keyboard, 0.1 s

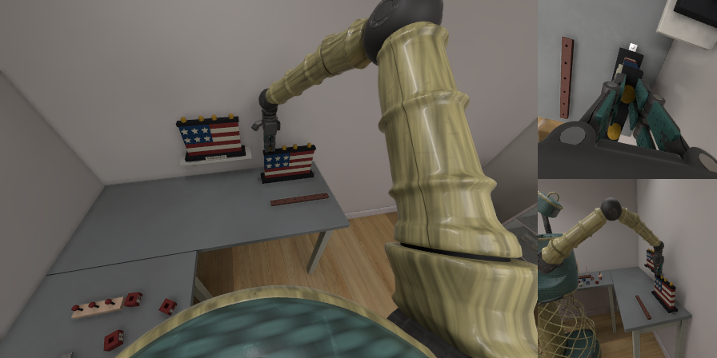R 3 508 763, 1 100 0, -18 0 98, 17. Base. Head -12 44. Camera 727, 0 69 72, 100 0 0

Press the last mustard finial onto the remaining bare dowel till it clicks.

> x17
